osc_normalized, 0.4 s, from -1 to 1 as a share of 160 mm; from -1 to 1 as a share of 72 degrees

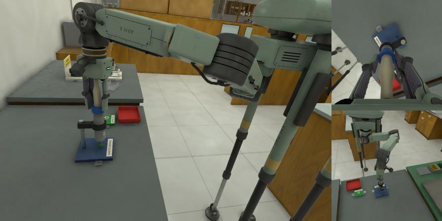R 749 149 188, 0 0 -100, 95 -30 0, 37. Base. Camera 556 690 467, -4 -89 -46, -99 -1 11

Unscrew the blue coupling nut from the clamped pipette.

[-0.002, -0.004, 0.007, 0.000, 0.000, 0.435, 0.14, 0.000, 0.000, 0.000]
